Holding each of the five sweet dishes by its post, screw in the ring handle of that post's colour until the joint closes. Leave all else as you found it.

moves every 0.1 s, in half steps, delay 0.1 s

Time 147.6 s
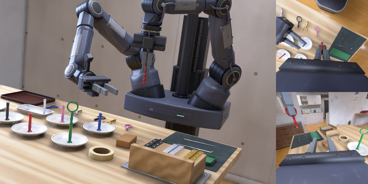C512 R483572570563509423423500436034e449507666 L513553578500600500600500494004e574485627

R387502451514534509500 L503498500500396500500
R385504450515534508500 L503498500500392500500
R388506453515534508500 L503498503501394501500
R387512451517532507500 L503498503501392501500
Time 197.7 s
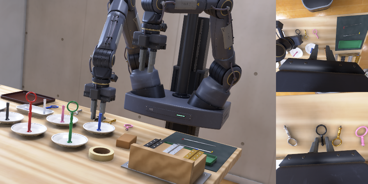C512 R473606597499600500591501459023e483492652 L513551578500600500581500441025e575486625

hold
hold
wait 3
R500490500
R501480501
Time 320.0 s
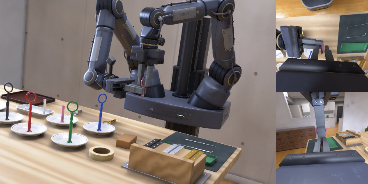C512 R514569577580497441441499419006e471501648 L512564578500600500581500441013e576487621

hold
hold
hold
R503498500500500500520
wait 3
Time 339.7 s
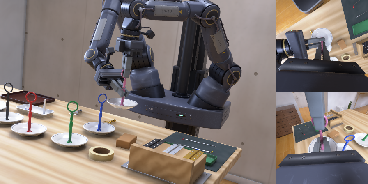C512 R497574577557538427421499438009e476487663 L496559579499600500542500409004e563495620

L504498502499618499500
L504498502500618497500
L504500502500616497500
L504500502499616499500
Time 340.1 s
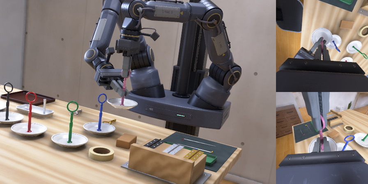C512 R497574577557538427421499438009e476487663 L496559580499600500452500412004e566497615

L504500502499616499500
L504498502499616499500
L504500502499618499500
L503500500499616499500
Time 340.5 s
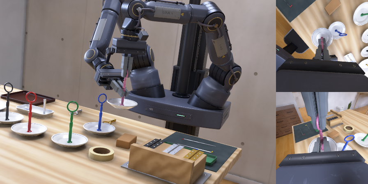C512 R497574577557538427421499438009e476487663 L496559580500600500403500477004e568499612

L503500500499616499500
L503498500499618499500
L504498502500612500540
L504498502500572500540e505514485
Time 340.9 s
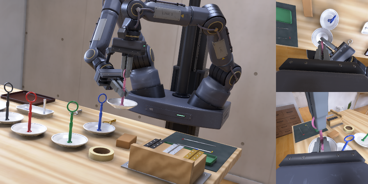C512 R497574577557538427421499438009e476487663 L496559580500600500416500554004e569501609

L501500501500534500540
L501500501500508500533
hold
hold
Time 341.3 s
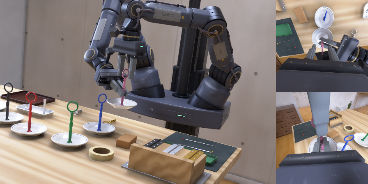C512 R497574577557538427421499438009e476487663 L496559579500600500426500567044e569502608

hold
hold
hold
L501498501499454501500
L501498501499406501500
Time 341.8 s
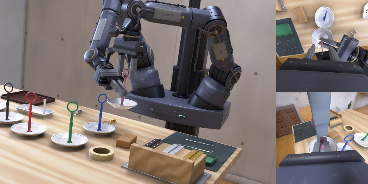C512 R497574577557538427421499438009e476487663 L496559579500600500419500558046e569502608

L503498503500382500500
L503498503501382501500
L501498501500384500500
L503498500500384500500
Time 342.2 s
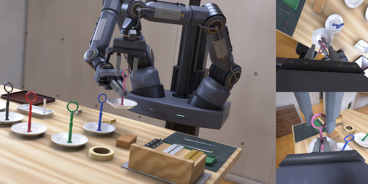C512 R497574577557538427421499438009e476487663 L496559579500600500402500479046e568499611

L501498501500384500500
L503498500500382500500
L501498501500384500500
L501498501499382501500
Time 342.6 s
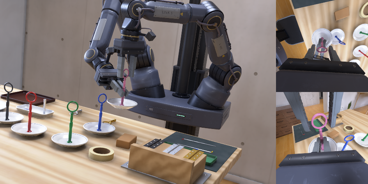C512 R497574577557538427421499438009e476487663 L496559579500600500450500414046e566497615

L503498503499382501500
L503498503501384501500
L501498501501382501500
L503498500500382500500
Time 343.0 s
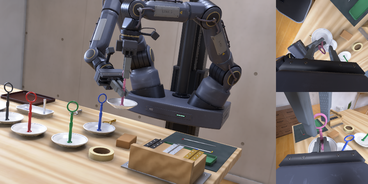C512 R497574577557538427421499438009e476487663 L496559579500600500531500405046e564496619

L503500503500384500500
L503500503501384501500
L501498501501382501500
L503498500500382500500
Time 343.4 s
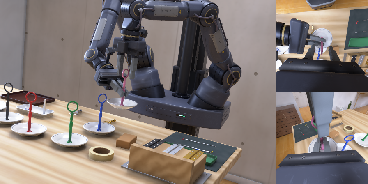C512 R497574577557538427421499438009e476487663 L496559580500600500586500449046e562495621

L501498501500382500500
L503498503500382500500
L503498503500382500500
L503500500499382501500
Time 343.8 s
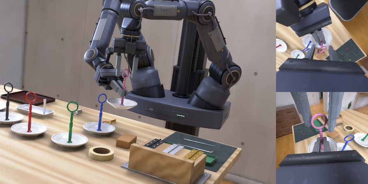C512 R497574577557538427421499438009e476487663 L496559580500600500592500540046e559494626

L503498500499382501500
L501498501500384503500
L501498501501384501500
L503498503501382501460
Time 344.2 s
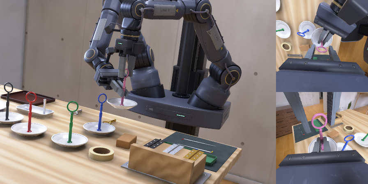C512 R497574577557538427421499438009e476487663 L496559580500600500542500591046e557493629

L503498503500382500460
L501498501500392500460
L503500500500430500460
L503498500500472500500
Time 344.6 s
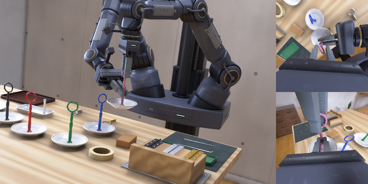C512 R497574577557538427421499438009e476487663 L496559580500600500465500594019e554494632

L504498502
hold
hold
hold
L501498501499546501500
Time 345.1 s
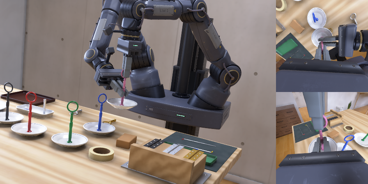C512 R497574577557538427421499438009e476487663 L496559580500600500460500592004e553494633

L501498501499592501500
L503498500500616500500
L503500500500616500500
L503500500500618500500
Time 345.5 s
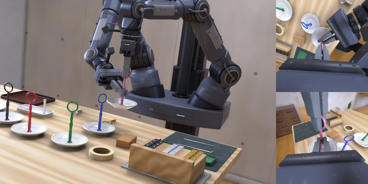C512 R497574577557539427421499438009e476487663 L496559579500600500531500595004e556494630

L503498503500616500500
L503498503500616500500
L503498503500618500500
L503500503501618499500
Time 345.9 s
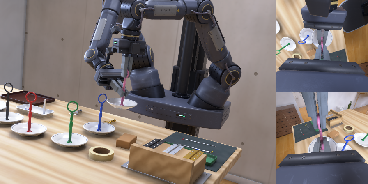C512 R497574577557538427421499438009e476487663 L496559579500600499591501542004e559493626

L503500503501618499500
L503500503501618499500
L503498503501616499500
L504498502501618499500
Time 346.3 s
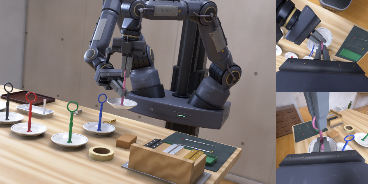C512 R497574577557538427421499438009e476487663 L496559579499600499595500470004e561494623

L504498502501616499500
L504500502500616497500
L504500502500616497500
L504500502500618497500
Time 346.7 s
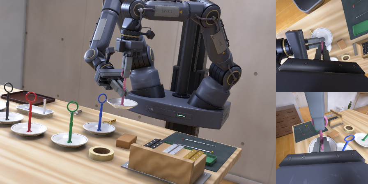C512 R497574577557538427422499438009e476487663 L495559579499600500532500405004e564495619

L504500502500616497500
L504500502499616499500
L504500502499618499500
L504500502499616499500
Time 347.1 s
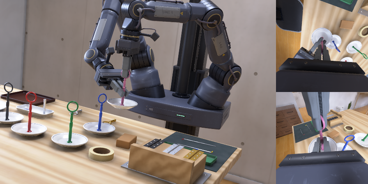C512 R497574577557538427422499438009e476487663 L495559580499600500462500408004e566497616

L504500502499618499500
L504498502499616499500
L504498502499616499500
L503500500499618499500
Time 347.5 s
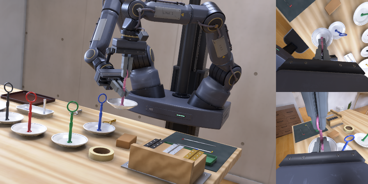C512 R497574577557538427422499438009e476487663 L496559580499600500406499467004e568499612

L503500500499618499500
L503500500499618499500
L503498500499608501540
L503498500499572501540
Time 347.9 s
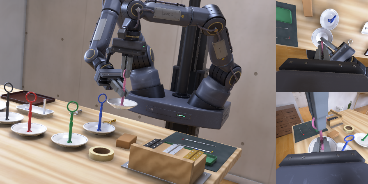C512 R497574577557539427421499438009e476487663 L496559580500600500416500554004e569501609

L503498500500534500540
L503500503500508500534
hold
hold
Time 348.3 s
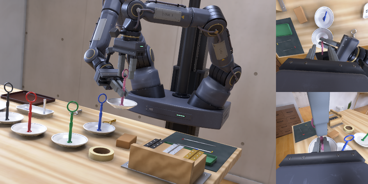C512 R497574577557538427421499438009e476487663 L496559579500600500425500566044e569502608

L501498501
hold
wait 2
L501498501500454500500
L501498501500408500500
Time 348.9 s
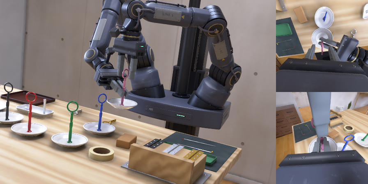C512 R497574577557538427421499438009e476487663 L496559579500600500423500564045e569502608

L503498503500386500500
L503498503500384500500
L501498501500384500500
L501498501500382500500e494496508
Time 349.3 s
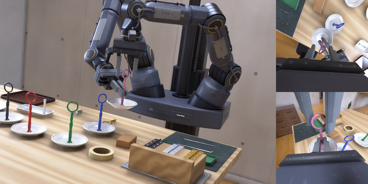C512 R497574577557538427421499438009e476487663 L496559580500600500401500490045e568500611

L501498501500382500500
L503498500500384500500
L501498501499384501500
L503498503499382501500
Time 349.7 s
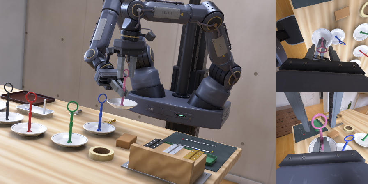C512 R497574577557538427421499438009e476487663 L496559579500600500441500419045e566498613

L503498503500382500500
L501498501501380501500
L503498500501382501500
L504498502500382500500
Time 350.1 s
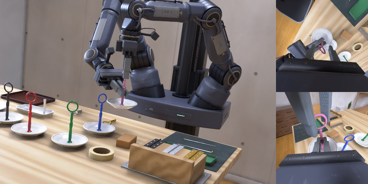C512 R497574577557538427421499438009e476487663 L496559579500600500531500405045e564496618

L503498503500384500500
L501498501500386500500
L503500500501384501500
L503500500501380501500
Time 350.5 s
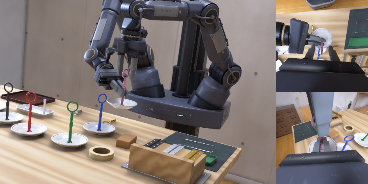C512 R497574577557538427421499438009e476487663 L496559579500600500591500459045e562494622

L503498503500382500500
L503498503500382500500
L501498501500382500500
L503498500500384500500
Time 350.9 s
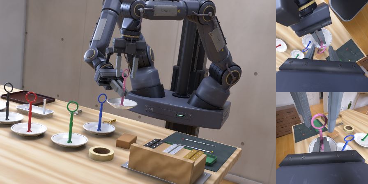C512 R497574577557538427421499438009e476487663 L496559580500600500592500540045e559494625

L501498501499382501500
L501498501499382501500
L501498501500384500500
L504498502501382501460
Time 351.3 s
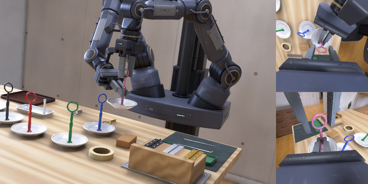C512 R497574577557538427421499438009e476487663 L496559580500600500531500595045e556494629

L504498502499384501460
L504498502500388500460
L501500501500428500460
L501500501500472500472
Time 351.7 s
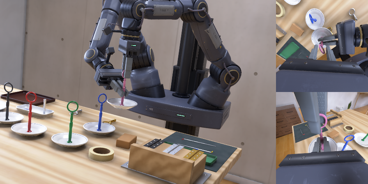C512 R497574577557538427421499438009e476487663 L496559580500600500461500592014e554494633

hold
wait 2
L503498500
hold
hold
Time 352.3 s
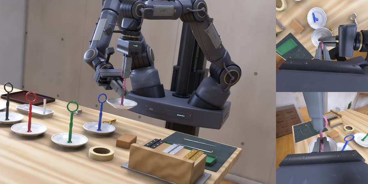C512 R497574577557538427421499438009e476487663 L496559580500600500460500592004e554494633

L501498501499546501500
R503498503500498500500 L501498501499594501500
R503498503500496500500 L503498500500616500500
R504500502501494501500 L503500500500616500500
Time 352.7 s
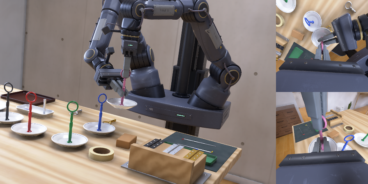C512 R497574577558538428422499437009e476487663 L496559580500600500511500599004e556494630

R504500502500490500500 L503500500500616500500
R504498502500488500500 L503498503500614500500
R501496501500486500500 L501498501500618500500
R501496501500486500500 L503498503500616500500
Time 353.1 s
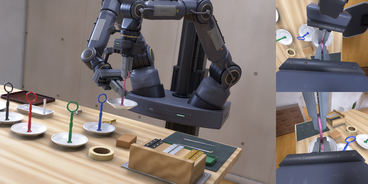C512 R497574577563539433427499431009e475488661 L496559579500600499580501560004e559493627

R503498500500486500500 L503498503501618499500
R504498502500488500500 L504500502501618499500
R501498501500488500500 L503500503501616499500
R501498501500486500500 L503498503501616499500
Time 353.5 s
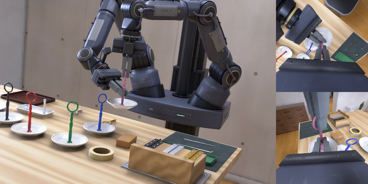C512 R498574577569539438433500425009e475490660 L496559579500600499600500491004e561494624

R501498501500486500500 L503498503501618499500
R501498501500486500500 L504500502501618499500
R501498501499486501500 L504500502501618499500
R501498501499486501500 L505500503500616497500
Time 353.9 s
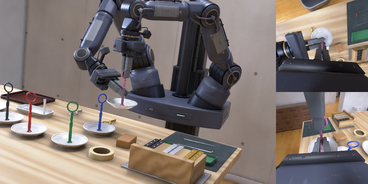C512 R498574578575539446442500419009e474492657 L495559579499600500560500420004e563495620

R501498501500486500500 L505500503499616499500
R501498501500486500500 L504498502499618499500
R501498501501486501500 L504498502500618497500
R501498504501488501500 L504500502500616497500
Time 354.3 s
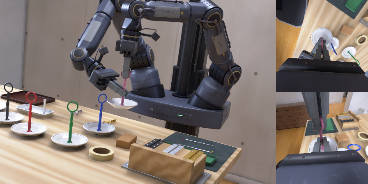C512 R498574578581539455452500412009e473494654 L496559580499600500471499404004e566497616

R501498504500486500500 L504500502499618499500
R500498503500486500500 L504498502499616499500
R500498503500488500500 L504500499499616499500
R500498503500488500500 L504498499499618499500
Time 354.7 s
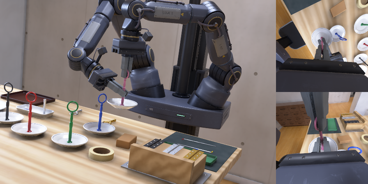C512 R498574578584539463460500408009e473497652 L495559580499600500410499457004e568499612

R503498503500490500500 L506498500499618499500
R503498503500492500500 L503498500499616499500
L503498500499616499500
R501498501500496500500 L503498500500608500540
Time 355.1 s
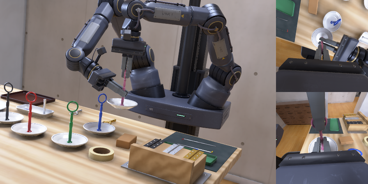C512 R498574578586539468465500406009e473498650 L496559580500600500404500529004e568500610

R501498501 L503498500499572501540
L503498500499532501540
L501498501500508500540
L501498501500500500540
